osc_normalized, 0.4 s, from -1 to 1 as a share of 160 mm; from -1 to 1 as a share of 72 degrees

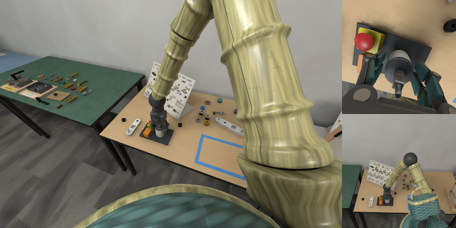R 628 -93 69, 1 0 -100, -57 -82 -1, 67. Base. Head -16 45. Camera 128 -23 698, 68 -19 -71, -27 -96 0

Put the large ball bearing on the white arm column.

[0.001, -0.002, 0.098, 0.000, 0.000, 0.000, -0.20, 0.000, 0.000, 0.000, 0.000, 0.000]
